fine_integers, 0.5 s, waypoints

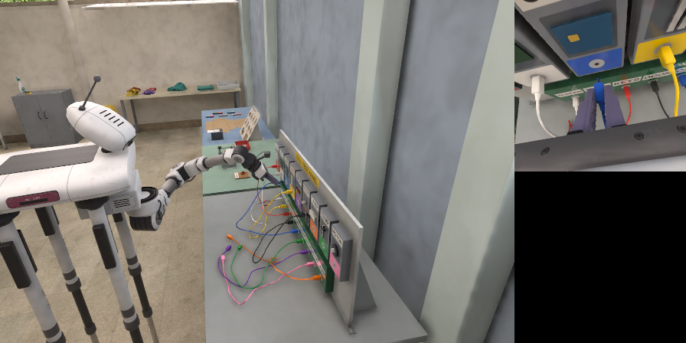R 828 85 214, 70 -9 -70, -13 -99 0, 13. Base. Camera 375 -1157 879, 26 87 -42, 95 -30 -4
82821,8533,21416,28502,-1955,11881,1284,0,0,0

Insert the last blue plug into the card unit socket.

86043,8018,21314,28435,-1960,12060,0,-7,-2,-3
